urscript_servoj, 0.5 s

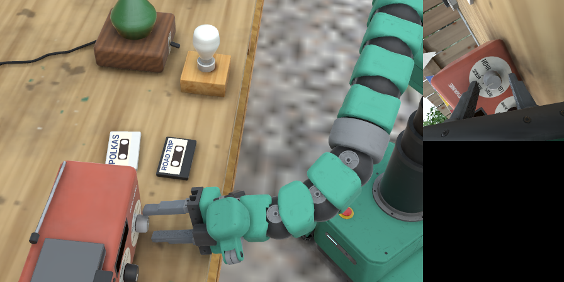R joints 26 27 -30 8 -76 23 39, 869 -5 58, 72 -65 -24, 0 35 -94, 50. Torso joints 237. Camera 1113 480 891, -39 -53 -75, -81 59 1
servoj([0.4506, 0.4675, -0.5271, 0.1403, -1.3259, 0.3941, 0.6830])
rq_move(139)
set_torso([0.237])

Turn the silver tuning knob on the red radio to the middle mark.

servoj([0.2789, 0.3749, -0.5268, 0.2262, -1.1198, 0.3687, 0.8347])
rq_move(105)
